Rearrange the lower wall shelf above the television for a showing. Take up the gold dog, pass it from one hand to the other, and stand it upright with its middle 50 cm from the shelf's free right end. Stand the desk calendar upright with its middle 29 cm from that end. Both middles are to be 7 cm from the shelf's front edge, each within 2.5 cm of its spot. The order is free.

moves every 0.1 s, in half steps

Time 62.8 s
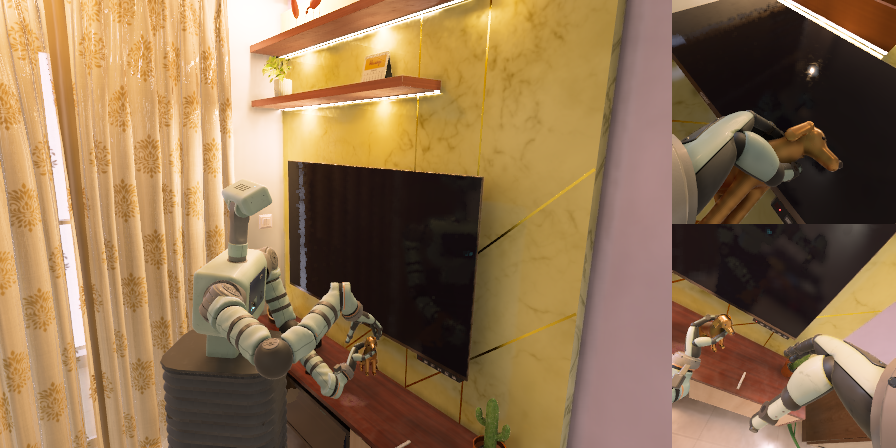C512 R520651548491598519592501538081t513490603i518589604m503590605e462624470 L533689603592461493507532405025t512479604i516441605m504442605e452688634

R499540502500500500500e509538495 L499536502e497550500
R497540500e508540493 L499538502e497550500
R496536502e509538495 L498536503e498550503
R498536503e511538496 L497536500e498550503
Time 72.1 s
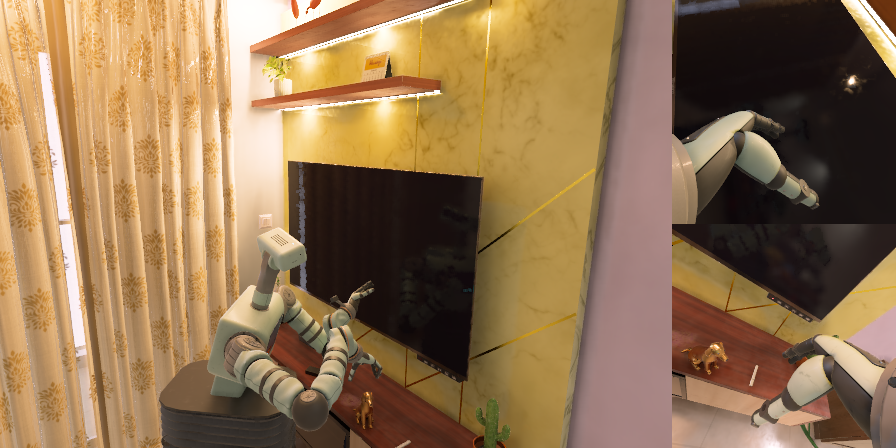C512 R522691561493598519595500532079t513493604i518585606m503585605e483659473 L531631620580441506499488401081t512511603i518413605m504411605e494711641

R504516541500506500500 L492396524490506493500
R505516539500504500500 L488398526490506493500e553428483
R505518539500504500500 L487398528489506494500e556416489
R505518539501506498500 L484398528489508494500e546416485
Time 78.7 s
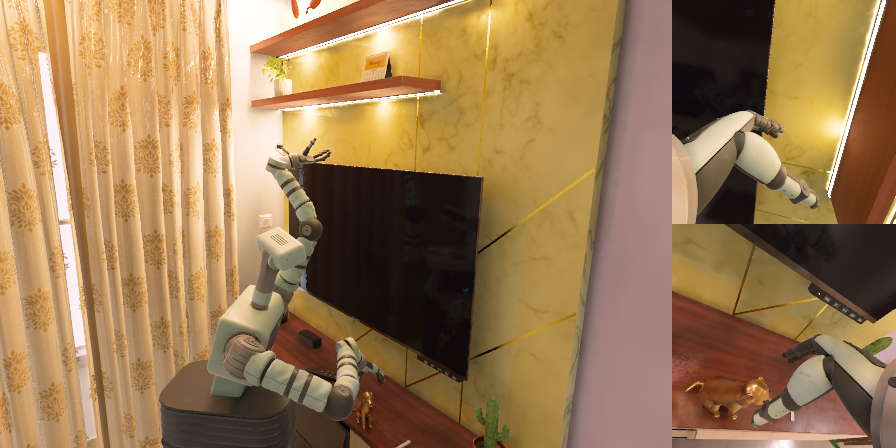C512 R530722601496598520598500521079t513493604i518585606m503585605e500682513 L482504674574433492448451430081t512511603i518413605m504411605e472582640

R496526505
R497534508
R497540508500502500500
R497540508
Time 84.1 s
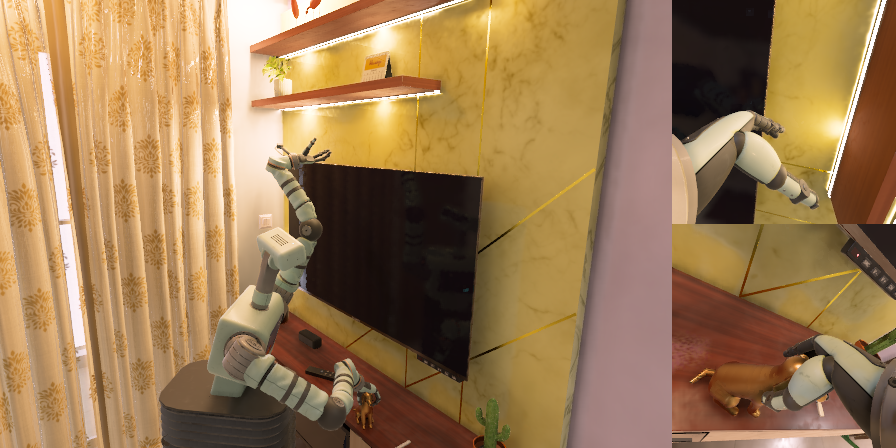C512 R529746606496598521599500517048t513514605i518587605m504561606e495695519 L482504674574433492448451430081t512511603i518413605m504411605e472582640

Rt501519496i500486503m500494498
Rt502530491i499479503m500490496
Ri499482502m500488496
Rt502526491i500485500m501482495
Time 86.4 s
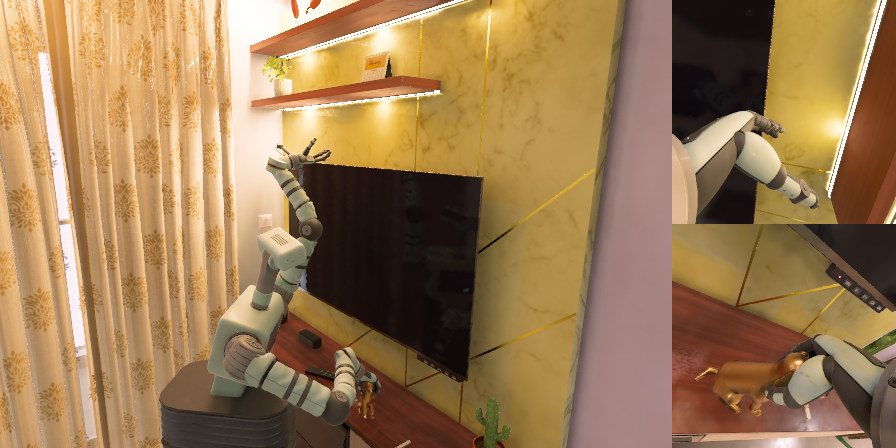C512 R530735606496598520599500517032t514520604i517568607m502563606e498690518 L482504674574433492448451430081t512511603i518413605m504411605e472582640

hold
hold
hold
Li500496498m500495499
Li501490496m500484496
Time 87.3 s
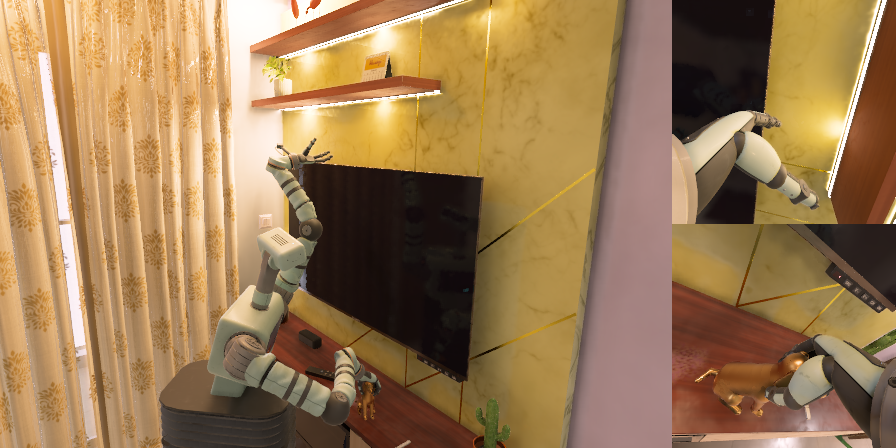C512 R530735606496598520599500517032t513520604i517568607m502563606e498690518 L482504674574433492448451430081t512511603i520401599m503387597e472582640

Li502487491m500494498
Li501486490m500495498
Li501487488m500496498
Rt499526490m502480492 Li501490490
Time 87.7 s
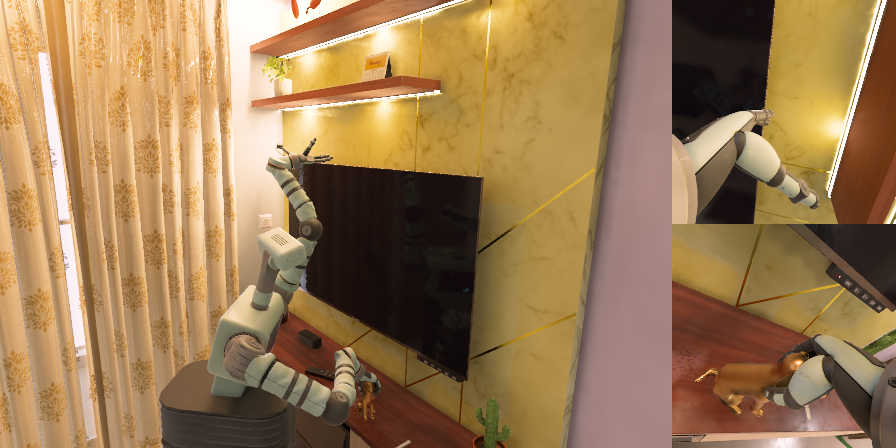C512 R530735606496598520599500517032t513520604i517568607m502563606e498690518 L482504674574433492448451430081t513511603i522383586m503381594e472582640

hold
Li501495494
R498492499 L494496498
R498480499e486506502 L488484499500500497500e497490488
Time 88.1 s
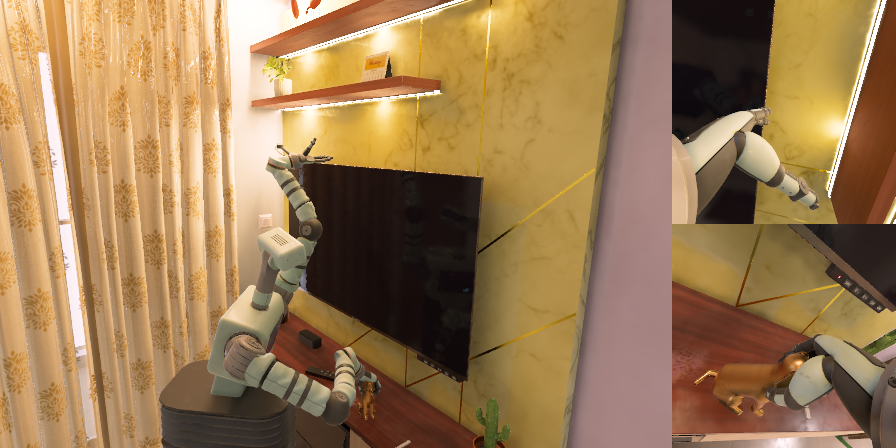C512 R530734606496598520599500517033t511520604i517568607m502563606e498690518 L482503674574433492448451430081t513511603i522380582m503381594e472582640

R497462500501500498500e464510508 L483466500e488470476
R496446499e450504513 L480452497e485456474
R494442498500500497500e448498516 L485446496e487454478
R497448498e451494518 L497448498500500500500i500499499e492458481
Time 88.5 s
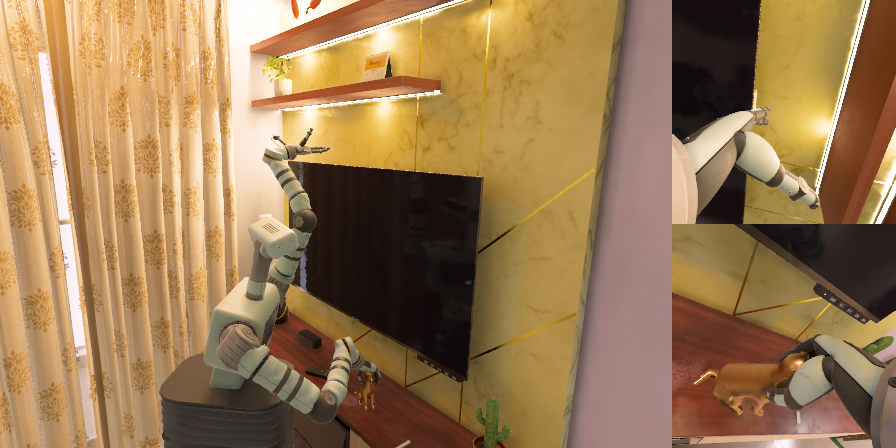C512 R529723606498598520599499517033t511520604i517568607m502563606e488691521 L479493674573432492447452430081t513511603i523379581m503381594e467573635

R498454499e453492522 L507454498e495462484
R500462500502500501500e452494523 L512462497e501466483
R500476500502500501500e449496526 L512474497500500503500e507472481
R497490498e452508526 L508488496i500501500e509484482
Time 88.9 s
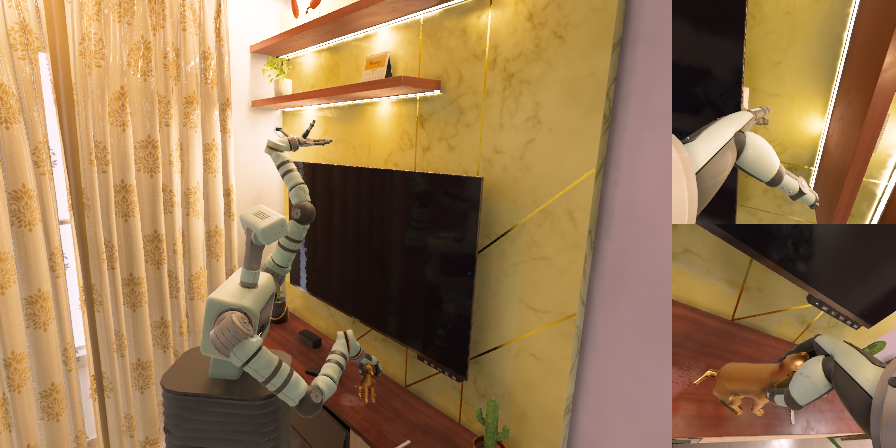C512 R530717606497598520599500517033t511520604i517568607m502563606e478690526 L482486674573433491447451430081t513511603i523378580m503381594e466565632

Re472514516 L502498497
R498498499 Li500501500
Rt502526491
hold
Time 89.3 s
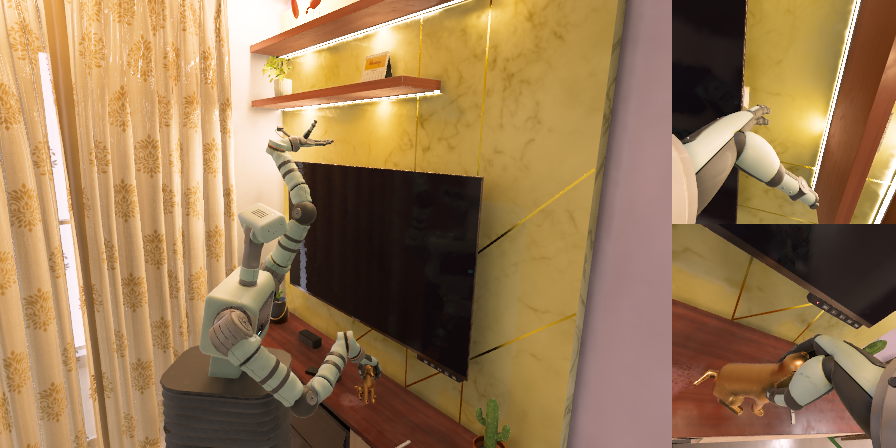C512 R530718606497598520599500517033t511520604i517568607m502563606e474692528 L483486674574433491447451430081t513511603i523380581m503381594e467565630

L491494498
R496484499 L488488499
R496476499e489490511 L486480499e495486496
R498468499e481480515 L488472499e496476492
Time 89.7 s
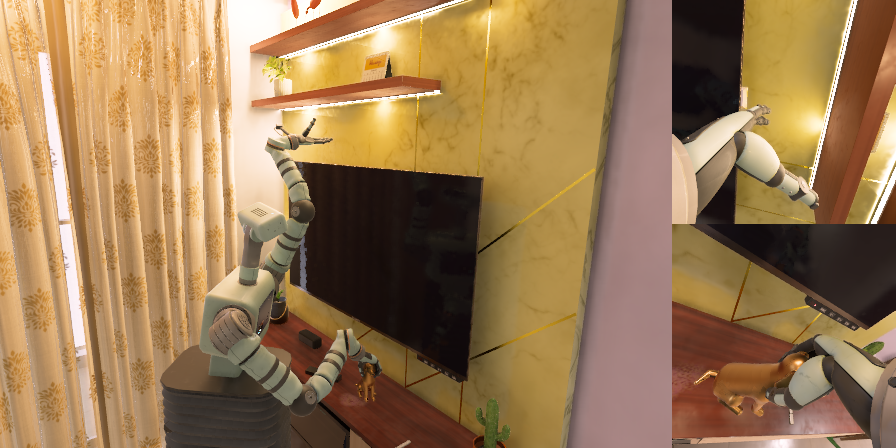C512 R530715606497598520599500517033t512520604i517568607m502563606e473691529 L482484674573433492447451430081t513511603i523380581m503381594e465563630

R497460498e479466514 L488464499e498470493
R496454499e482460514 L491458498e498466496
R497446500e483454515 L494448498501500498500e494460501
R498440499e485454516 L497442498e490458503
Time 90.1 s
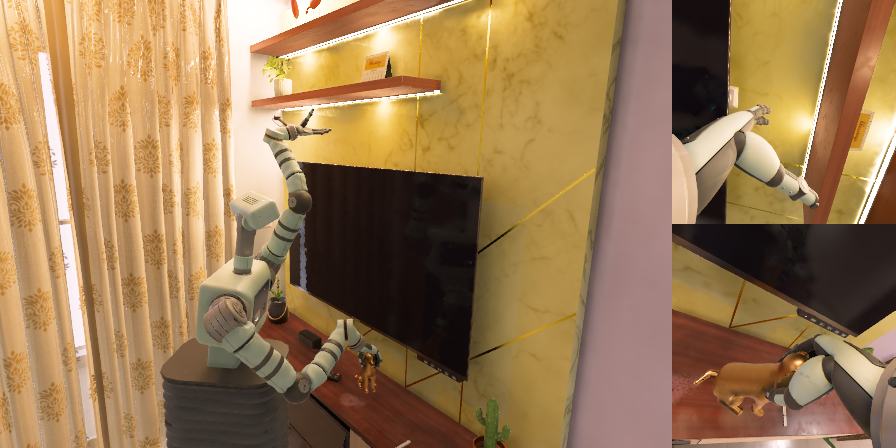C512 R529704606497598520599500517033t512520604i517568607m502563606e468683532 L480474674573432491447452430081t513511603i523380581m503381594e463554630

R498448499e486456512 L497450498e494460501
R498456499e488454509 L497458498e498464499
R498456499e489456507 L497460498e500464497
R497454498e489456507 L497458498e498464499
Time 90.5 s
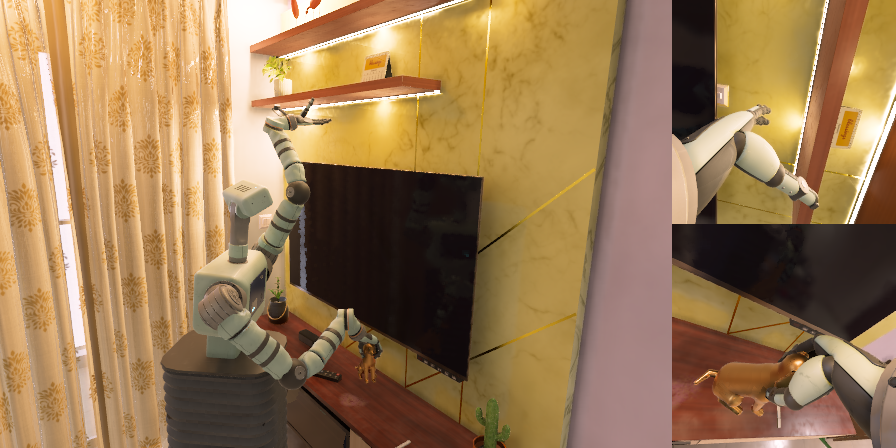C512 R530695606497598520599500517033t512520604i517568607m502563606e465673535 L480464674573432491447452430081t513511603i523380581m503381594e461545630

R497452498e489456507 L497454498e497462500
R498456499e489454507 L497456498e498464499
R498456499e491454508 L497458498e500464500
R497456498e492456507 L498460496e501464498
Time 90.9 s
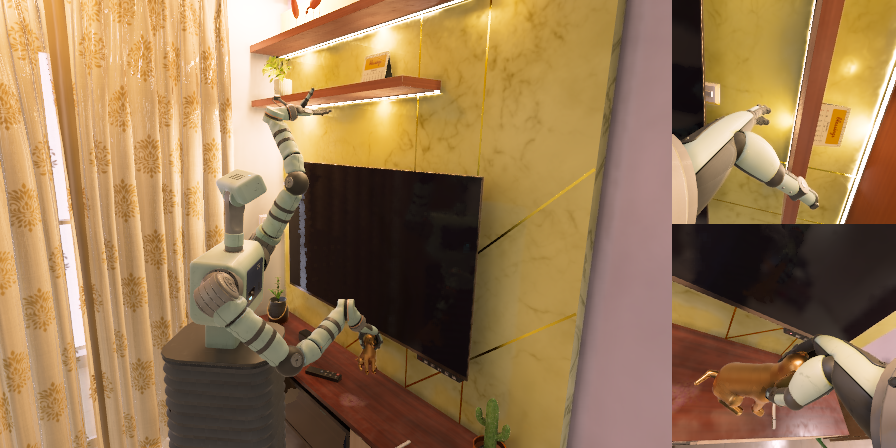C512 R530686606497598520599500517033t512520604i517568607m502563606e463663536 L481455674573432491447452430081t513511603i523380581m503381594e460537630

R498456499e492456507 L500458497e500464500
R498456499e492456507 L497458498e498464499
R496454499e492456507 L497458498e498462499
R496454499e491456508 L498456496e499462502
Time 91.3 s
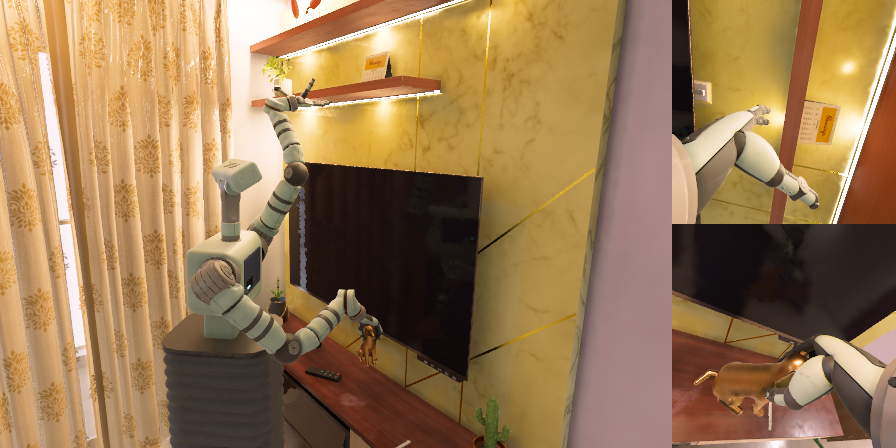C512 R530677606497598520599500517033t512520604i517568607m502563606e461654538 L481446674573432491447452430081t513511603i523380581m503381594e460528630

R498454499e493456509 L498456496e499462502
R498458499e492458507 L497460498e501464498
R497458498e492458507 L498460499499500502500e500462500
R497456498e494458508 L498456499e500460500
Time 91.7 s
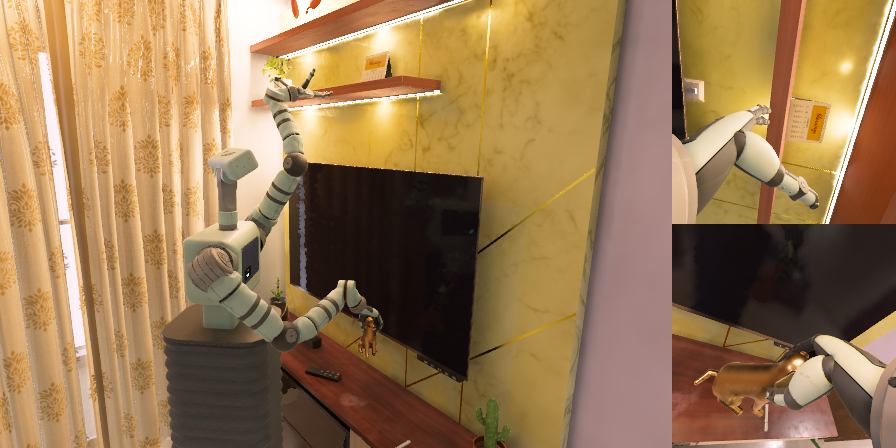C512 R530668606497598520599500517033t512520604i517568607m502563606e459645539 L482437674574433492447451431081t513511603i523380581m503381594e459520630

R497456498e494456508 L497456498e503462500
R497454498e493458509 L498456496e503462500
R498454499e493458512 L498456496e503462500
R498458499e493460512 L497460498e504464498
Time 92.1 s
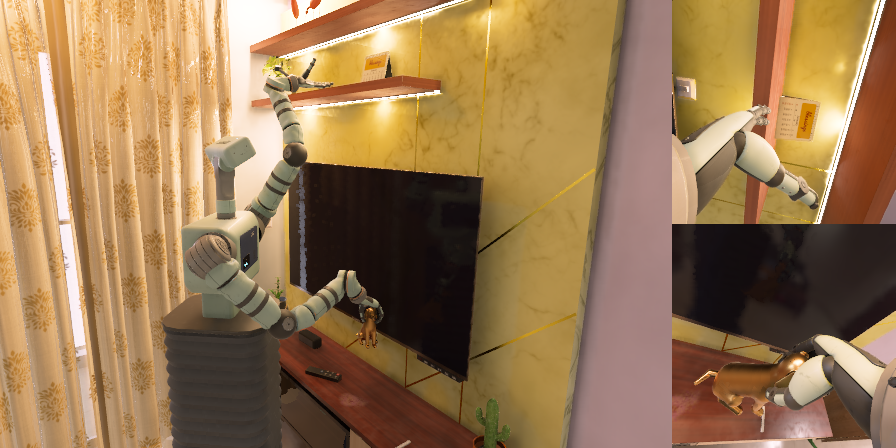C512 R530659606497598520599500517033t512520604i517568607m502563606e457635541 L482428674574433492447451431081t513511603i523380581m503381594e459511630

R497464498e491462511 L497466498e507466495
R496472499e490468510 L497474498e509474495
R496480499t502526491i498495500m502479491e491482511 L497482498e507484498
Re494496511
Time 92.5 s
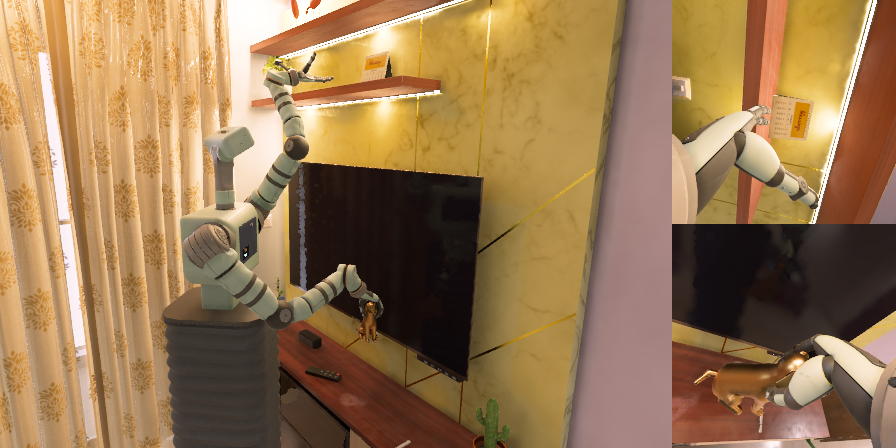C512 R529655606497598520599500517033t512520604i517568607m503563606e454629544 L482424674574433492447451431081t513511603i523380581m503381594e461504629

R498494499
hold
hold
hold
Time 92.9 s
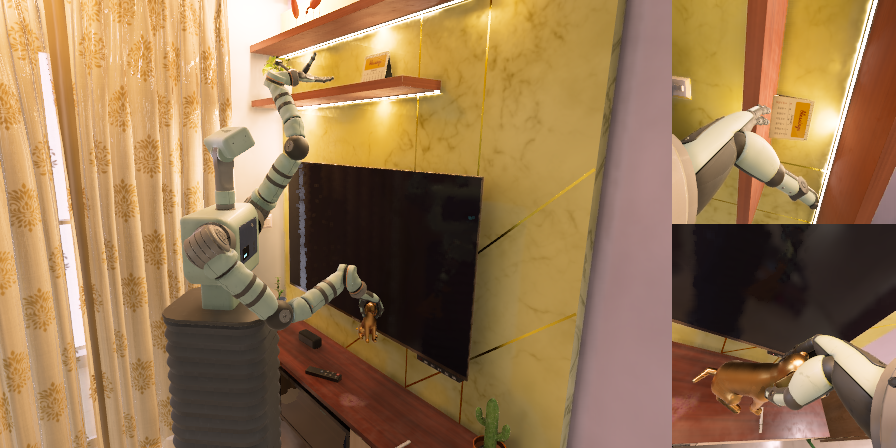C512 R530655606497598520599500517033t513520604i516568607m503563606e454629544 L483424674574433492447451431081t513511603i523380581m503381594e461504629

L499492504502500501500
L506488515506500502500
L514480531509500505500
L524474544512498507500
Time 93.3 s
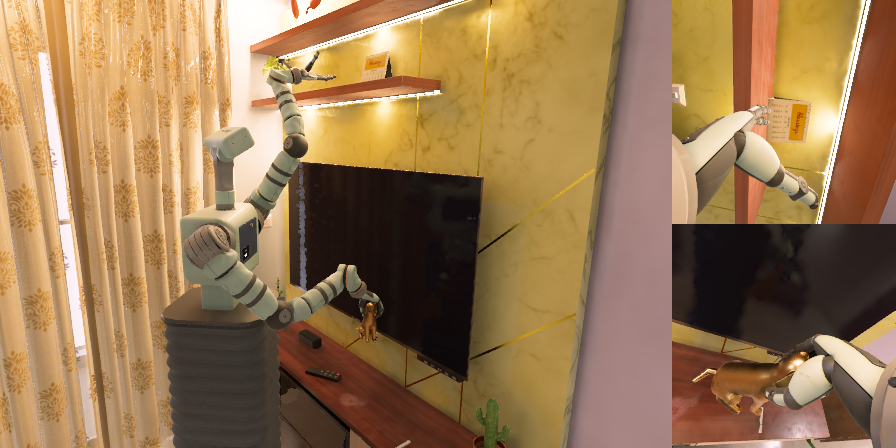C512 R530655606497598520599500517033t513520604i516568607m503563606e454629544 L486421679576436488449453428081t513511603i523380581m503381594e460503634

L531474555514498508500
L536474561512500507500
L540478562511500506500
L541484558508500503500
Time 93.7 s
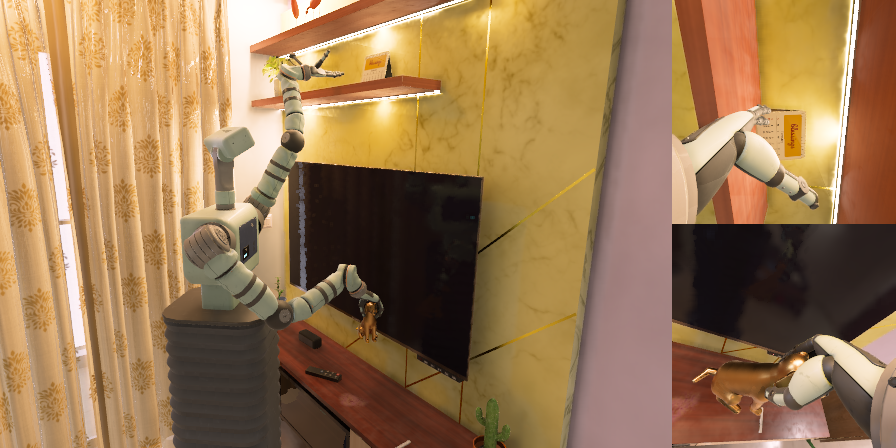C512 R530655606497598520599500517033t513520604i516568607m503563606e454629544 L496417693580442483452456424081t513511603i523380581m503381594e455499647

L540490552
R498494496502500501500 L540494547501500498500
L536496539
L531500532
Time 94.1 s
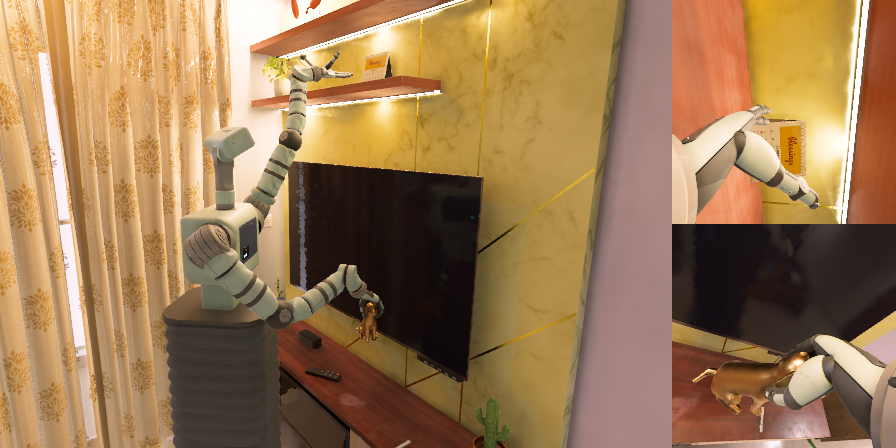C512 R530655606496598520599500517033t513520604i516568607m503563606e454629544 L505417703579442483452457423081t513511603i523380581m503381594e452498658

L524502524
L519502518
L519504515
L518504512
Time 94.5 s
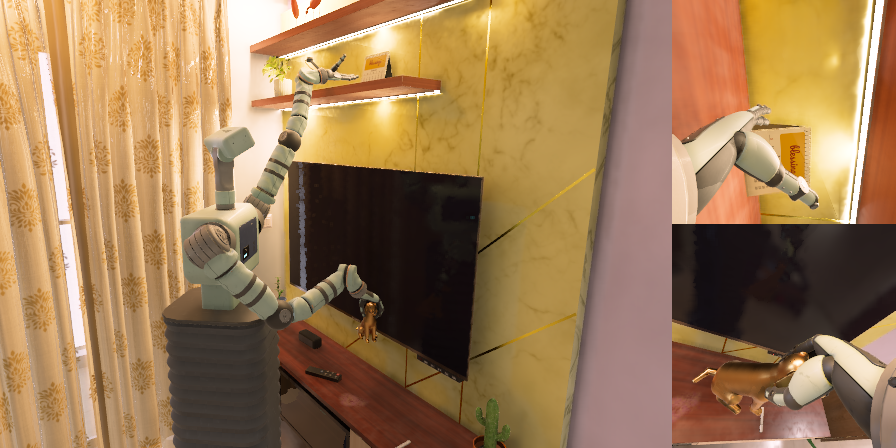C512 R530655606496598520599500517033t513520604i516568607m503563606e454629544 L511419709579442483452457423081t513511603i523380581m503381594e450499664

L514504511
L509502507e488504521
L506500505e485502522
L502498501
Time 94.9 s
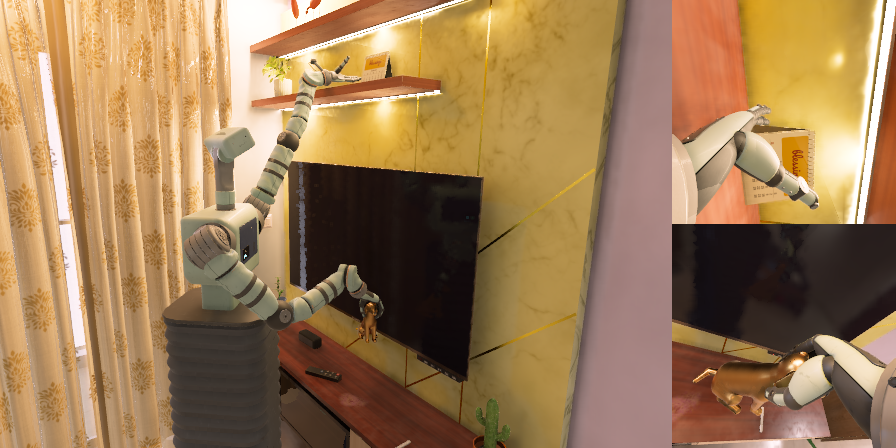C512 R530655606496598520599500517033t513520604i516568607m503563606e454629544 L515420711579442483452457423081t513511603i523380581m503381594e448499668

hold
L495496496
R497494498
hold
hold
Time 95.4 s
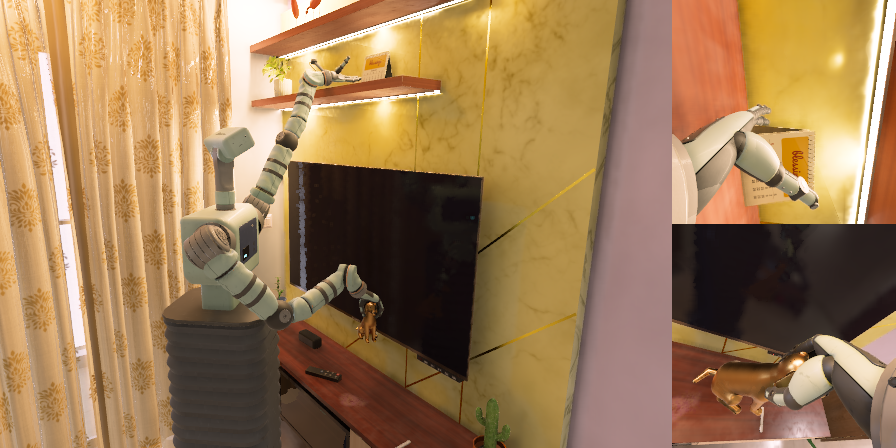C512 R530655606496598520599500517033t513520604i516568607m503563606e454629544 L515420711579442483452457423081t513511603i523380581m503381594e447499670

hold
hold
L491496495
hold
Rt500526491i500495500
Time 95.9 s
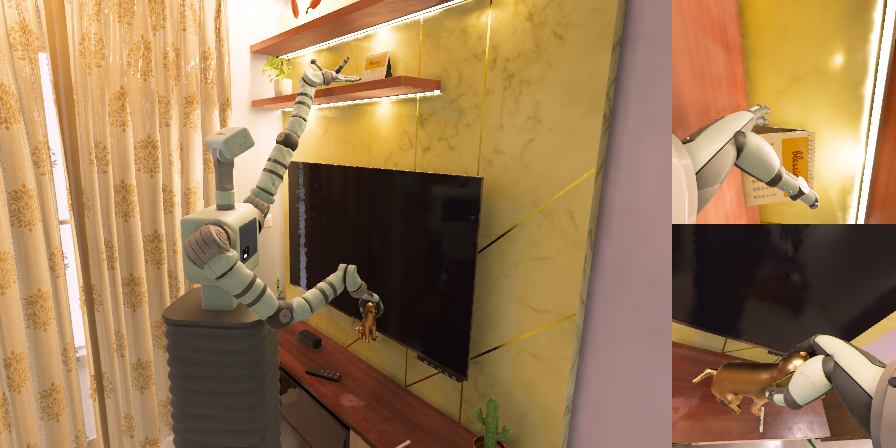C512 R530655606496598520599500517033t513520604i516568607m503563606e454629544 L514420711579442483452457423081t513511603i523380581m503381594e447499669

hold
hold
L498498493500502500500
L499498492500504500500
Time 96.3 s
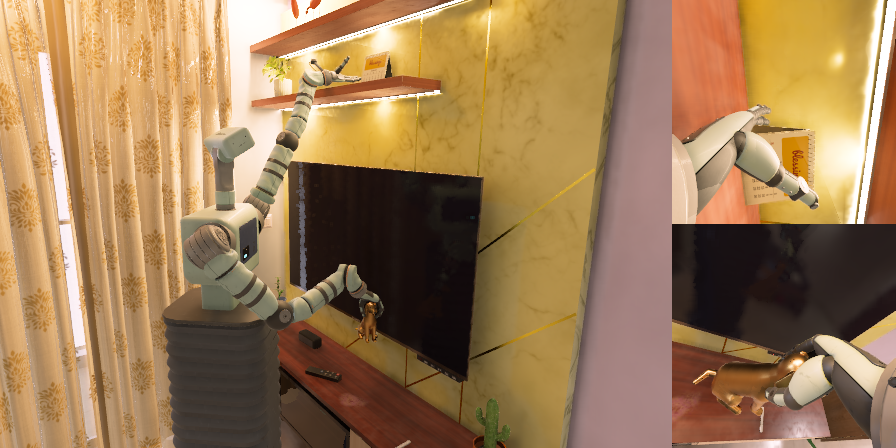C512 R530655606496598520599500517033t512520604i517568607m503563606e454629544 L515420711579442482452457424081t513511603i523380581m503381594e448499669

L497496488500508500500
L495496483500510500500
L492496481501514498500
L491496475501516498500
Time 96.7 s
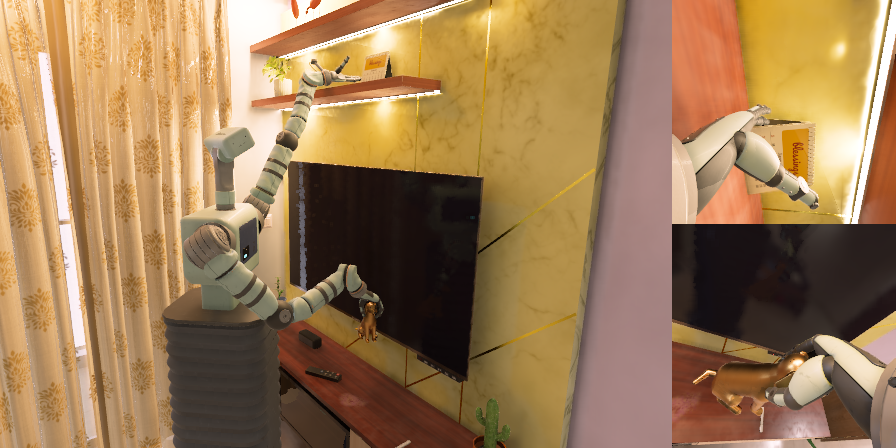C512 R530655606496598520599500517033t512520604i517568607m503563606e454629544 L515420708578442476446457428081t513511603i523380581m503381594e447499669

L488494473500514500500
L484494472500514500500
L481496472500514500500
L481496472502514501500
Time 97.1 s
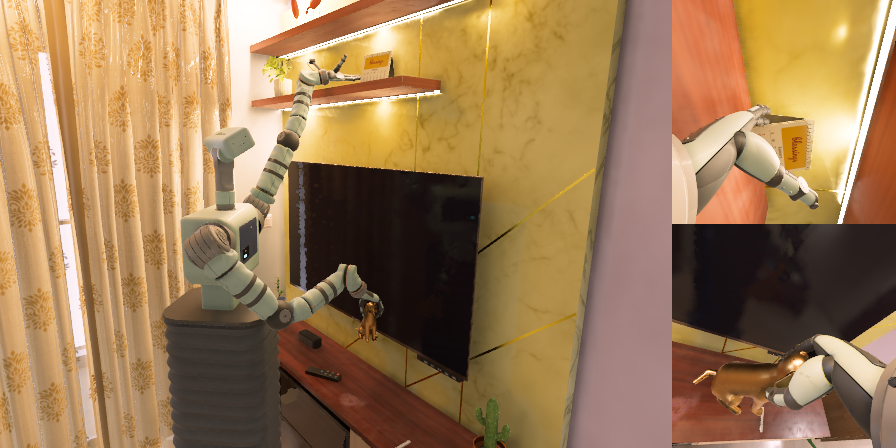C512 R530655606496598520599500517033t512520604i517568607m503563606e454629544 L513419702575442468438457434081t513511603i523380581m503381594e449499666

L480494471502512501500
L478494473500512500500
L481496475500510500500
L485496478501508498500
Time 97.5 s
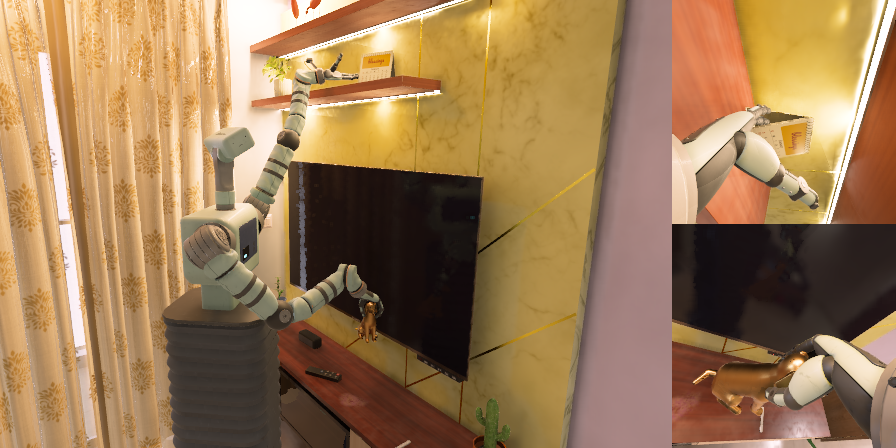C512 R530655606496598520599500517033t512520604i517568607m504563606e454629544 L509419697572442461433457440081t513511603i523380581m503381594e449498663

L488496483501506498500
L490496487500504500500
hold
L494496495
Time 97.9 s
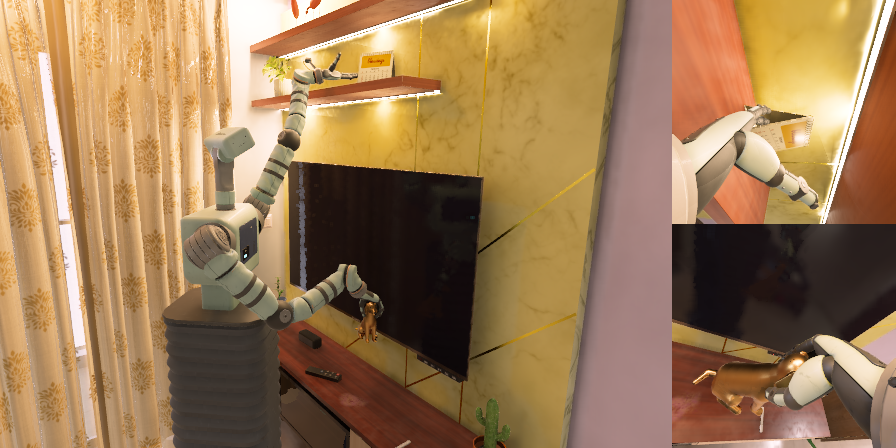C512 R530655606496598520599500517033t512520604i517568607m503563606e454629544 L508419695570442459431457442081t513511603i523380581m503381594e450498662

hold
hold
L493496502503498500500t500498501i498509510m500520510
L489496507504496501500i495532524m500529512
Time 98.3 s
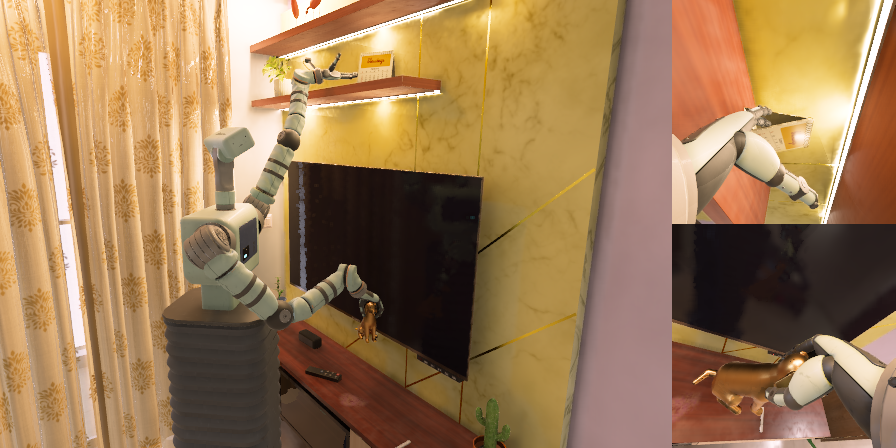C512 R530655606496598520599500517033t512520604i517568607m503563606e454629544 L508419696571442459432458440081t512510603i522384586m503391600e450498662

L486496514507492501500i496530521
L485494519510488500500m500515503
L489494520514484498500i499510504
L495494519517480498500
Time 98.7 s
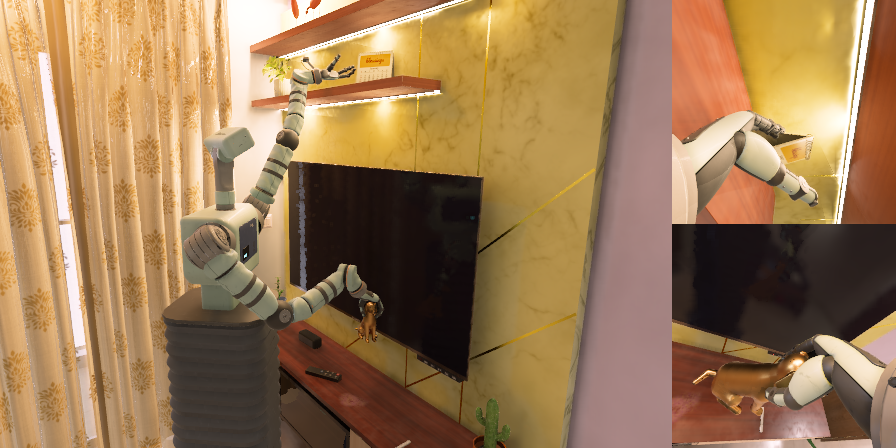C512 R530655606496598520599500517033t512520604i517568607m504563606e454629544 L506419701575446462438464430081t512509604i518415605m503411605e448498664

L504494514518478499500
L509494507520476501500
L511492506520476501500i500497499
L512492504520476501500
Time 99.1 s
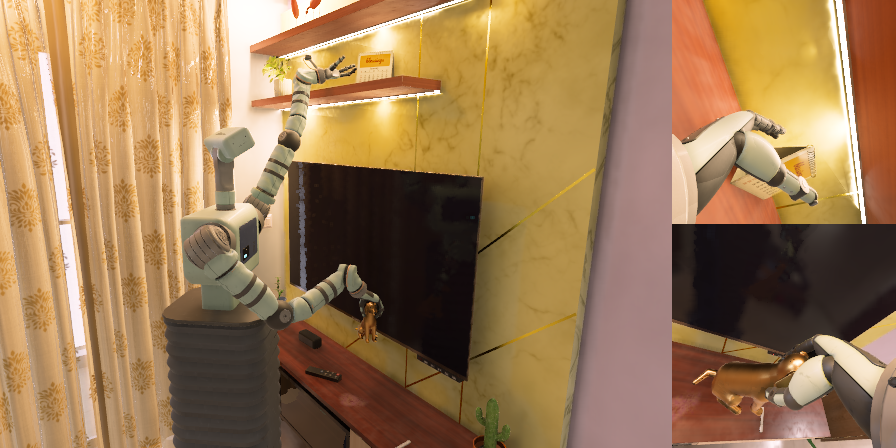C512 R530655606496598520599500517033t512520604i517568607m503563606e454629544 L510418704582452468452475416081t512508604i518415606m503412605e450499664

L512494504518478499500
L513494503517478501500
L517494498517478501500
L522496492516480500500
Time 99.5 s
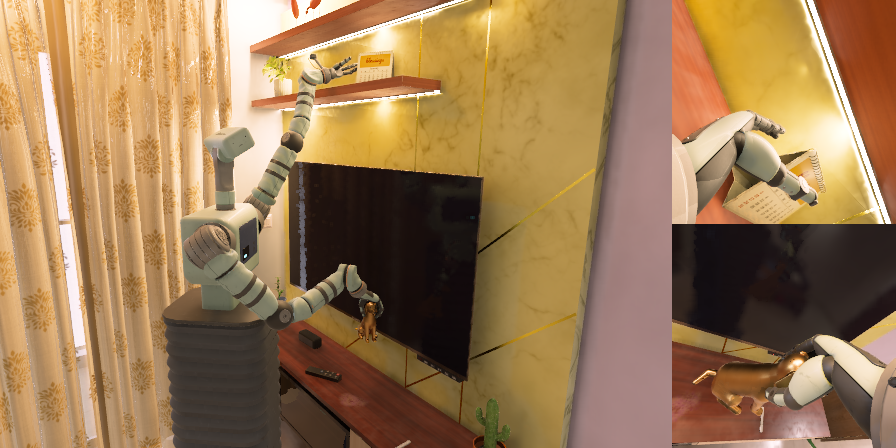C512 R530655606496598520599500517033t512520604i517568607m504563606e454629544 L514418705587456476467487406081t512508604i518415605m503412605e453500662

L526496487516482500500
L528496484516484500500
L524496483513486500500
L518496486510488500500
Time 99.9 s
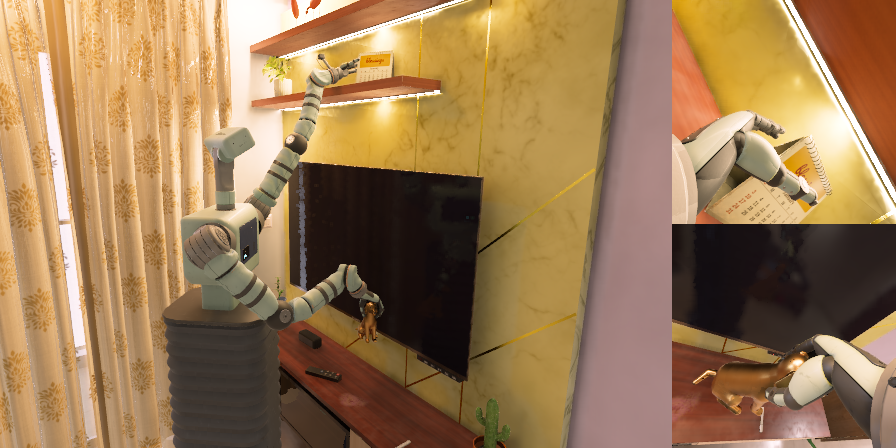C512 R530655606496598520599500517033t512520604i517568607m503563606e454629544 L521418702589459482479497402081t512508604i518415605m503412605e457502660

L512496489506492499500
L503496492504494498500
L499496494
hold
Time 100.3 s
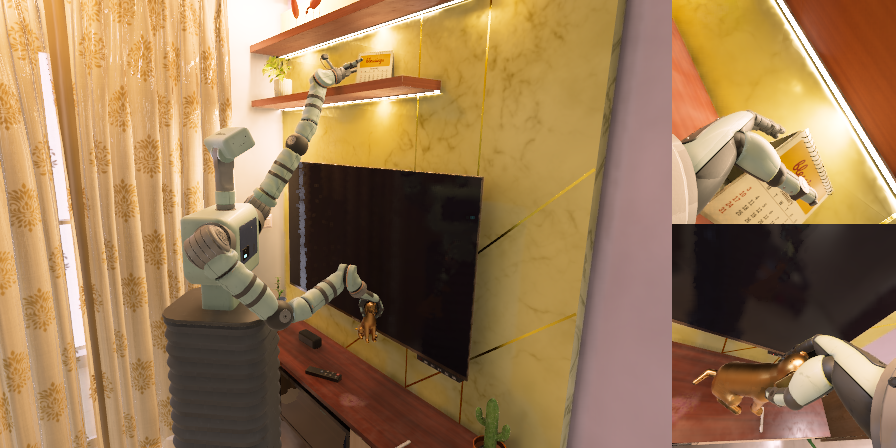C512 R530655606496598520599500517033t512520604i517568607m503563606e454629544 L523418702590459484483500402081t512508604i518415605m503412605e458502660

hold
Lt500495501i500501500m500503500
Lt500493501i500503500m500505500
Rt502526491 Li500502500m500505500
Lt500496500i500499499m500505500
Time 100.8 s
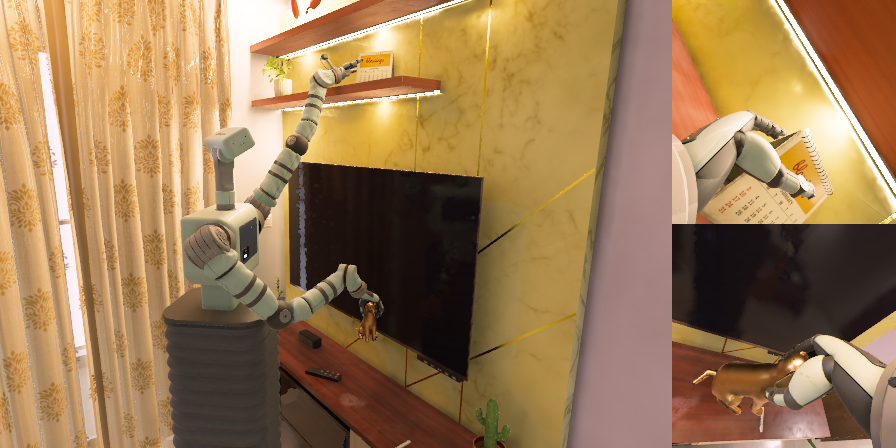C512 R530655606496598520599500517033t512520604i517568607m503563606e454629544 L523418702590459484482500402072t513502605i517420607m504416605e458502660

Lt500497500m500505500
Lt500497499i500497498m500505500
Lt500497500i500492498m500505500
Lt500496500m500505500
